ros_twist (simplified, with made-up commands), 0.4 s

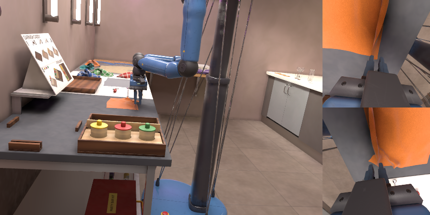R 340 -160 894, -3 -1 -100, 99 17 -3, 16. L 309 37 897, -4 -1 -100, -98 -17 4, 16. Base. Camera 124 1554 1286, 3 -97 -26, -99 -6 10

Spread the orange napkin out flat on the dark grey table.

right_twist: {linear: {x: -0.030, y: 0.009, z: -0.019}, angular: {x: -0.05, y: 0.24, z: 0.00}}
right_gripper: {position: 0.007}
left_twist: {linear: {x: -0.010, y: -0.005, z: -0.019}, angular: {x: -0.04, y: 0.23, z: 0.00}}
left_gripper: {position: 0.007}
cmd_vel: {linear: {x: 0.000, y: 0.000}, angular: {z: 0.000}}
